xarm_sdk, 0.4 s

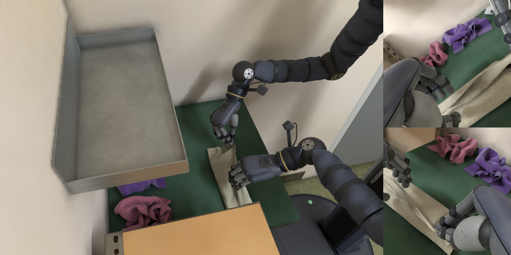R 436 -225 73, -11 39 -91, 96 27 -1, 0, tips 15 44 124, 23 48 125, 7 45 124, -13 47 122, -28 49 109. L 450 -98 56, 33 -11 -94, -93 17 -34, 28, tips 15 -25 124, 21 -68 125, 4 -68 126, -12 -69 122, -28 -71 109. Camera 713 286 818, -18 -62 -76, -96 28 -1
right.set_servo_cartesian([436.2, -225.1, 72.8, -179.7, -24.0, 105.5])
right.set_gripper_position(0)
right.move_thumb(14.8, 44.3, 124.0)
right.move_index(22.6, 48.4, 125.1)
right.move_middle(6.7, 44.7, 124.0)
right.move_ring(-12.6, 46.9, 122.0)
right.move_little(-27.7, 48.7, 109.2)
left.set_servo_cartesian([450.2, -97.9, 56.0, -160.1, -2.6, -101.3])
left.set_gripper_position(250)
left.move_thumb(14.6, -25.1, 124.2)
left.move_index(21.0, -68.2, 125.5)
left.move_middle(3.8, -68.5, 125.5)
left.move_ring(-12.5, -69.0, 121.9)
left.move_little(-27.7, -70.9, 109.4)

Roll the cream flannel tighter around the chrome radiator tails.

right.move_thumb(19.3, 77.6, 105.4)
right.move_index(18.3, 29.3, 116.0)
right.move_middle(5.1, 38.4, 120.2)
right.move_ring(-12.6, 47.6, 122.0)
right.move_little(-27.0, 49.2, 109.3)
left.set_servo_cartesian([449.9, -114.0, 59.4, -160.2, -3.5, -102.1])
left.set_gripper_position(187)
left.move_thumb(14.6, -28.1, 124.1)
left.move_index(21.0, -64.1, 125.5)
left.move_middle(3.8, -64.3, 125.5)
left.move_ring(-12.5, -64.6, 121.9)
left.move_little(-27.7, -67.6, 109.4)
